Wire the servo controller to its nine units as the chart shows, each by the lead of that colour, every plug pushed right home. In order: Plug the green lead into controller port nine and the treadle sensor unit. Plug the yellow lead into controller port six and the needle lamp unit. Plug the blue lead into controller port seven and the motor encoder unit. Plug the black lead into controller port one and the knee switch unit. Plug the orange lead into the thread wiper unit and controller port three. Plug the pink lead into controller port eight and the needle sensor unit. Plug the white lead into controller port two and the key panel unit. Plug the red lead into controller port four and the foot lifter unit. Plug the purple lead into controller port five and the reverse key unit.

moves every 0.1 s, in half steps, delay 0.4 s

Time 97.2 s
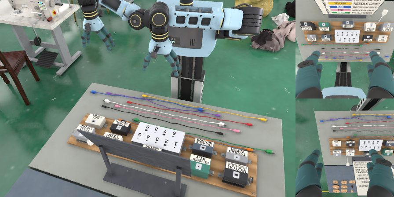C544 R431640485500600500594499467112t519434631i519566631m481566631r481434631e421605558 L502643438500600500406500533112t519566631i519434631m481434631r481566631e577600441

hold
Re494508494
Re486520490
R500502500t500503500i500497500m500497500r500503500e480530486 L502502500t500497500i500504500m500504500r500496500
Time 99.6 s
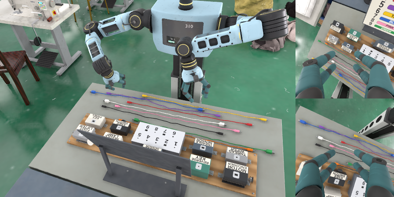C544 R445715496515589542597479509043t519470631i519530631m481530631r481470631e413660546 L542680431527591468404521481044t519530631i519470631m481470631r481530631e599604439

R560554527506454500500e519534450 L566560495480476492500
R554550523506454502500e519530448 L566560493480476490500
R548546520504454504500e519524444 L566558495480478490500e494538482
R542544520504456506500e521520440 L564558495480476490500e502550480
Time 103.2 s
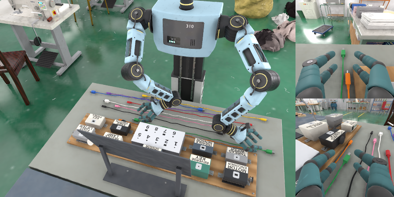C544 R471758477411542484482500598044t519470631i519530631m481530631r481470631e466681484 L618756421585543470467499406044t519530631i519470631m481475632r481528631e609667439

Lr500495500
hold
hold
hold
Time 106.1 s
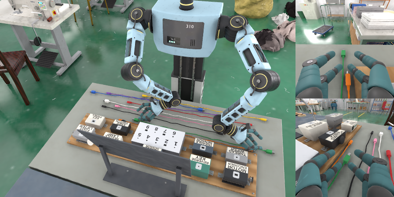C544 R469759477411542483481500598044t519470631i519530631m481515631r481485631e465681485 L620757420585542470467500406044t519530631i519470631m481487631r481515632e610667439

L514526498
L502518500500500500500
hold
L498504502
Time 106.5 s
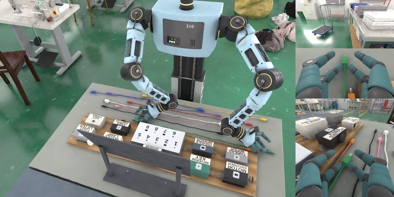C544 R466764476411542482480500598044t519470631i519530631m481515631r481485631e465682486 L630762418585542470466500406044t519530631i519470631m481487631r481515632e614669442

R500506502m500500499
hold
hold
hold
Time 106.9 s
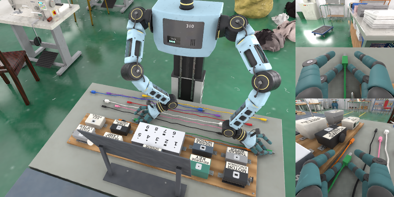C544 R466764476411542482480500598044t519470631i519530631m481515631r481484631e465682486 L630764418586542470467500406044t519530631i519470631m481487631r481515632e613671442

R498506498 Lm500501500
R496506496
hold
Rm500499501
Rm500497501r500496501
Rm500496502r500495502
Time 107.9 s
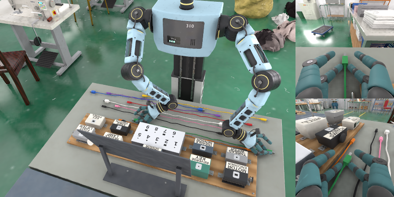C544 R466764476411542482480500598044t519470631i519530631m481516631r481486631e465682486 L630764418586542469467500406044t519530631i519470631m481488631r481515632e613671442

R498506504
hold
hold
hold
R498502500 L498500502
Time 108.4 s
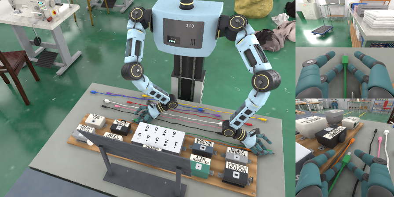C544 R466764476411542482480500598044t519470631i519530631m481514632r481484632e465682486 L630764418586542469467500406044t519530631i519470631m481488631r481515632e613671442

R498498500 L498498502
Rm500503498r500501499
R500500502m500507498r500503498 L498500502m500499500r500498500
R500502504m500504499r500506497 Lr500496500
Rm500501500r500503499 Lr500495500
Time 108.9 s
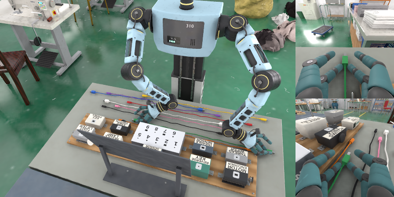C544 R466764476411542482480500598044t519470631i519530631m481513632r481483632e465682486 L630764418586542470467500406044t519530631i519470631m481488631r481515632e613671442

Rr500501500 Lr500494500
Rr500499501 Lr500493499
Rm500499500r500498502 Lr500493499
Rr500497502 Lm500501500r500493499
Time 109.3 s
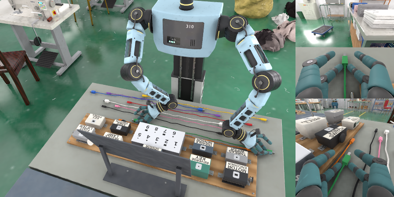C544 R466764476411543482480500598044t519470631i519530631m481517631r481486630e465682486 L630764417586542470466500406044t519530631i519470631m481487631r481514632e613670442

Rr500496502
R498502500r500495501
R498504500r500495501
Rr500494500
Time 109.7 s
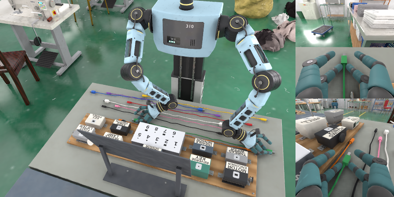C544 R466764476411543482480500598044t519470631i519530631m481516631r481486631e465682486 L630764417585542470466500406044t519530631i519470631m481487631r481510632e613670442

Lm500502499
Rr500493501 Lm500503499
hold
Rm500500501r500493502 Lm500503499
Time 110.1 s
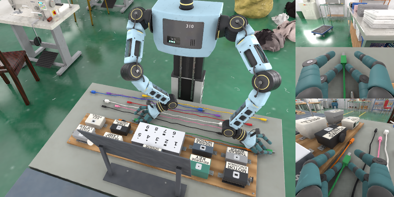C544 R466764476411543482480500598044t519470631i519530631m481516631r481485631e465682486 L630764418585542470466500406044t519530631i519470631m481487631r481509633e613670442

Rr500494503
Rr500495503
R500502500r500497503
Lm500502499
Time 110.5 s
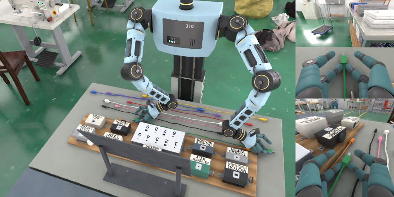C544 R466764476411542482480500598044t519470631i519530631m481515632r481484631e465682486 L630764418585542469466500406044t519530631i519470631m481488631r481509633e613670442

hold
R498502502m500500499r500500498
Rr500499497 Lm500501500
Rr500497498
Rr500498498 Lm500511495r500495496
Rr500499500 Lm500517493r500493496
Rm500500501r500501501 Lm500515493
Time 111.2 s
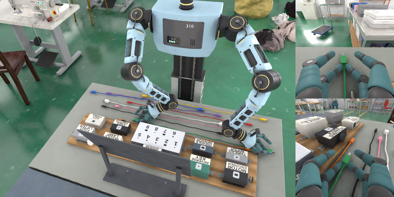C544 R466764476411543482480500598044t519470631i519530631m481515631r481485631e465682486 L630764418585542470466500406044t519530631i519470631m481488631r481509633e613670442

Lm500512495r500492496
Lm500510495r500491496
Rr500502502
Rm500501501r500503502
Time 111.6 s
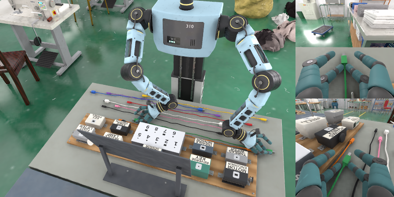C544 R466764476411543482480500598044t519470631i519530631m481515631r481483630e465682486 L630764418586542470466500406044t519530631i519470631m481491630r481510632e613670442

Rm500501500r500503502 Lr499491497
Rr500503501 Lr499491497
Rm500500499r500503499 Lr499491497
Rr500502498 Lm500509496r499492497
Rr500499498 Lr499492497
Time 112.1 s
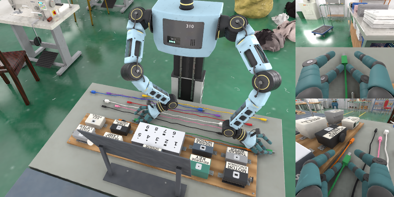C544 R467764476411543482480500598044t519470631i519530631m481516632r481485632e465682486 L630764418585542470466500406044t519530631i519470631m481492630r481510632e613670442

Rr500497498 Lr499492497
Rr500496498 Lr499492497
R498502502500500500500m500489498r500503499 Lr498492497
Rm500484493r500517493 Lr498492497
Lr498492497
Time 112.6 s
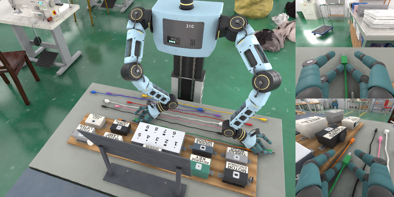C544 R466764476411543482480500598044t519470631i519530631m481515631r481484631e465682486 L630764418586542470466500406044t519530631i519470631m481491630r481510632e613671442

Rm499491496r500513495 Lr498493497
Rm500495498r499511495 Lr498493497
Rr499510495 Lr498493497
Rr499510495 Lr498493497
Rm500495498r499510495 Lr498493498
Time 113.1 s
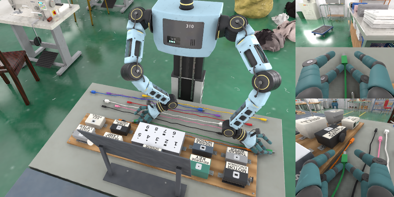C544 R466764476411543482480500598044t519470631i519530631m481508628r481490628e465683486 L630764418586542470466500406044t519530631i519470631m481491630r481510632e613671442

Rr499510495 Lm500508497r498493498
Rm500496498r499510495 Lr497493498
Lr497494498
Lr497494498
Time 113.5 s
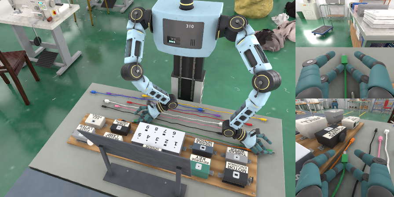C544 R466764476411543482480500598044t519470631i519530631m481508629r481490628e465683486 L630764418586542470467500406044t519530631i519470631m481492630r481510632e613671442

Lr497494498
Lr497494498
R502496502 L494496502r497494498
R514478506500502496500 L482480508502500504500r497495498
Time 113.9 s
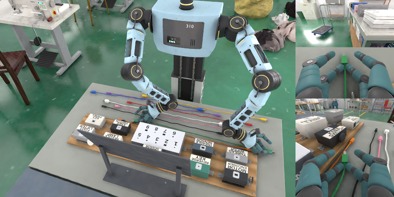C544 R466764476411543482480500598044t519470631i519530631m481509629r481490628e465683486 L630764418586542470466500406044t519530631i519470631m481491630r481510632e613670442

R526460508498504488500 L472458512504500510500r497494498
R530448510498506476500 L468434514508502522500r497494497
R524446508496510464500 L470418514510502534500m501507497r496494497e592420517
R514444506496512458500 L474414508512502540500m501507497r496494497e606416535
R506444504496512456500 L476416502512500542500m501507497r496494497
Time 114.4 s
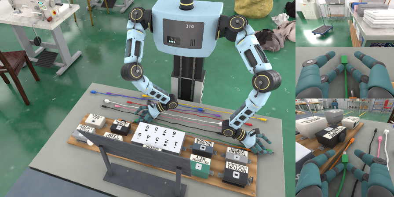C544 R468762477412544483481500598044t519470631i519530631m481510629r481491627e464681485 L629762418585543470466501406044t519530631i519470631m481492630r481510632e615668442

R498444502496512456500 L468424498512502542500m501507497r496494497
R494444498496514456500r500508496 L454434498512502544500
R492446494496514456500 L440448495512502544500
R492446492496512456500 L432460495514502544500
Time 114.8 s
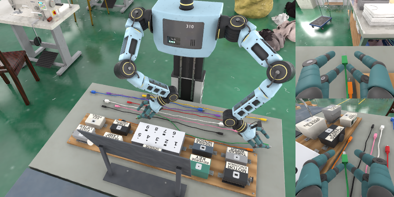C544 R472753478422561486486506599044t519470631i519530631m481510629r481492627e452672482 L623749420574561472465500406044t519530631i519470631m481492630r481511632e631654446

R492448488496512456500 L426472493514502544500
R492452484496512454500 L422482495514502544500
R494458478496512456500 L418488495512502544500
R494466472496512456500 L416490495512502544500
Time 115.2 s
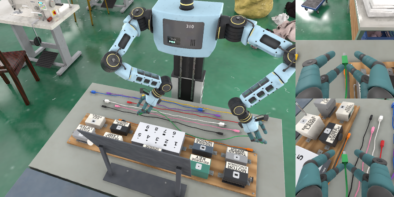C544 R472744477441580490496510599044t519470631i519530631m481510629r481492627e436660487 L615739419555580477465497407044t519530631i519470631m481492630r481511632e641646453

R496474464496512456500 L416490493514502544500
R498482458496512454500 L416490493514502546500
R498486452494512454500 L414492493514502546500
R501490450494512454500 L414492495512502546500e490494488
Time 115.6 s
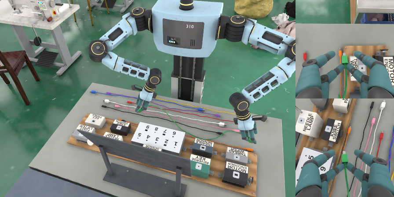C544 R471736474464593491506512599044t519470631i519530631m481510629r481492627e422651497 L601736418532593483464496407044t519530631i519470631m481492630r481511632e642644455

R499492450496512456500 L414492495512502546500
R501494450496512454500 L414492495512502546500
R501496450496512454500 L414494495514502546500
R503500450494512454500 L412496495514502546500
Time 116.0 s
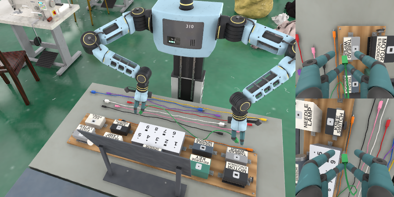C544 R471733466489599491516511598044t519470631i519530631m481510629r481492627e416648508 L586735417506599491464494407044t519530631i519470631m481492630r481511632e641644454

R502506452494512454500 L408502495514500546500
R502516456494512458500 L410510495512500542500
R500528466496510468500e504518498 L432524497508500530500
R500534478498506480500e506514490 L458532500504500518500
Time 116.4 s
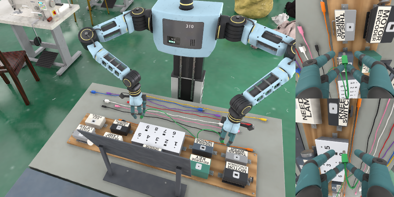C544 R472732458513599490524507597044t519470631i519530631m481510629r481492627e414647513 L572734416483599498465492407044t519530631i519470631m481492630r481511632e639644452

R502526490498502490500e506512490 L482526502
hold
L500502504498500502500
R500500504
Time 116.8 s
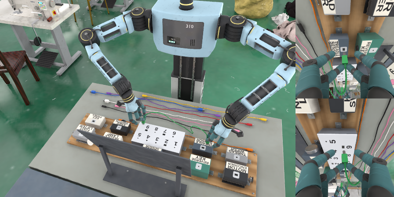C544 R473734449537592485533502595044t519470631i519530631m481510629r481492627e414651514 L556737415460591506466491406044t519530631i519470631m481492630r481511632e634648447

hold
hold
hold
hold
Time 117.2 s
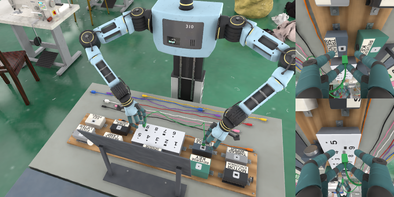C544 R473737448540591485533502594044t519470631i519530631m481510629r481492627e414651514 L554739415457590506467491406044t519530631i519470631m481492630r481511632e633649446

R504508500504496494500 L500518506504498500500
R506516498506492488500 L500534510508496498500
R506522496508488482500 L500538508
R506522496508488482500 L498528506
